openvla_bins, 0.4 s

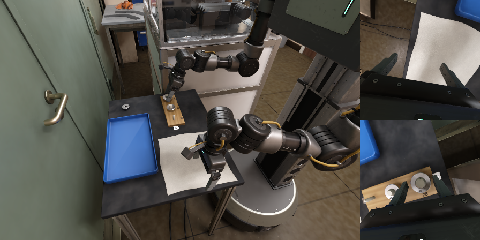R -64 -130 928, -41 69 59, -12 -69 72, 64. L 73 166 584, -15 74 66, -26 -67 70, 110. Base. Camera 594, 0 -72 -69

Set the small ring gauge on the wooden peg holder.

77 120 102 128 121 128 148 128 128 128 128 128 128 255 128 128 128
